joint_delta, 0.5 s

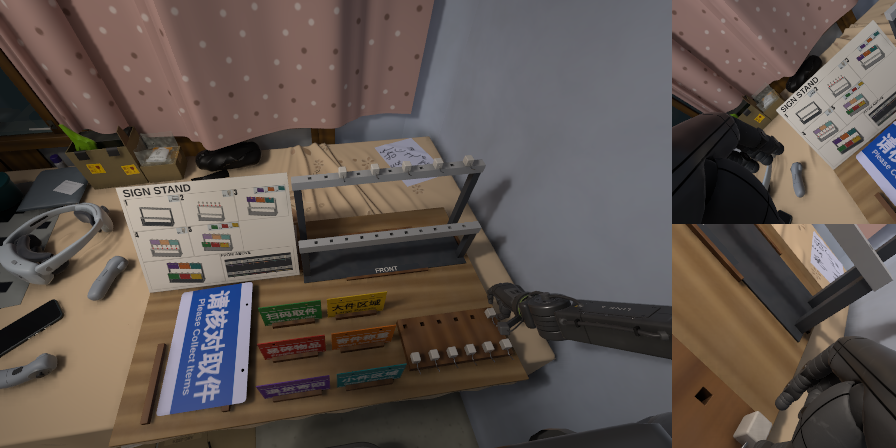R joints 38 71 -96 86 -11 -20 99, 401 -453 95, 0 -11 -99, 100 0 0, 15, tips 13 20 104, 13 59 105, 6 36 62, -9 34 56, -18 33 50. L joints 72 135 -45 141 114 -63 16, 265 384 582, 0 0 -100, -100 0 0, 81, tips 13 10 103, 18 -89 104, 3 -90 105, -11 -90 102, -24 -88 86. Torso joints 915. Base. Head -8 50. Camera 127 -11 821, 64 -9 -77, -14 -99 0

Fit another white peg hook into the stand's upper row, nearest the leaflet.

R461468529454455510536499t499500501i499500501m500500501r500500501l500500501
